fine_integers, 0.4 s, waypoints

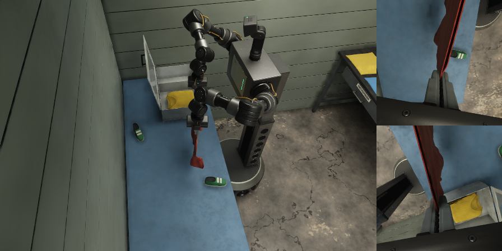R 400 24 504, 0 0 -100, 96 -27 0, 3. L 481 306 504, 0 0 -100, -96 28 0, 2. Base. Camera 761 1177 1772, -15 -58 -80, -97 25 0
40041,2379,50434,25055,18903,-33,309,48109,30556,50382,18849,-25099,31,249,0,0,0

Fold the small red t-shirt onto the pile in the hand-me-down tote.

40073,2369,50516,25060,18901,-30,568,48142,30538,50464,18835,-25110,25,0,-1,0,-5
